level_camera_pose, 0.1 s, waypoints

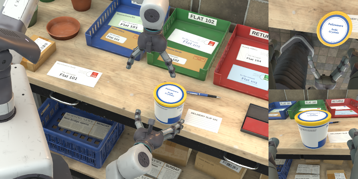R 98 1102 970, 34 21 91, 94 0 -35, 126, tips 0 -75 145, 12 74 147, -12 74 147. L 70 982 1087, 0 100 0, 94 0 -33, 126, tips 0 75 145, 12 -74 147, -12 -74 147. Camera 2084, 1 71 71, 100 -1 0
R525775492534521591594500465126t500500500i500500500m500500500 L517745522500600500594500467126t500500500i500500500m500500500

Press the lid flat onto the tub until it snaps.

done
